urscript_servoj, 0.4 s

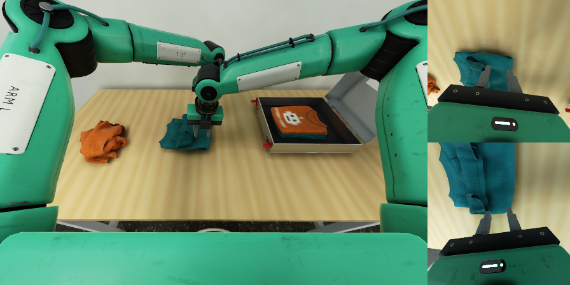R joints 112 16 -108 108 102 -64 82, 501 45 91, 10 16 -98, 12 -98 -15, 36. L joints 113 8 -121 73 -62 82 44, 658 43 92, -6 17 -98, -19 -97 -15, 37. Torso joints 494. Base. Head 0 50. Camera 133 0 480, 64 0 -77, 0 -100 0
servoj([1.9633, 0.2826, -1.8796, 1.8883, 1.7798, -1.1145, 1.4301]) # right
rq_move(171) # right
servoj([1.9694, 0.1335, -2.1100, 1.2698, -1.0826, 1.4389, 0.7696]) # left
rq_move(170) # left
set_torso([0.494])
set_base([0.000, 0.000, 0.0000])
set_head([0.0016, 0.8737])

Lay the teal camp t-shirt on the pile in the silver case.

servoj([1.9220, 0.3657, -1.9261, 1.9396, 1.7177, -0.9967, 1.5640]) # right
servoj([1.9453, 0.0418, -2.1603, 1.2337, -1.0996, 1.4404, 0.9467]) # left
set_torso([0.495])
set_base([0.000, 0.000, 0.0001])
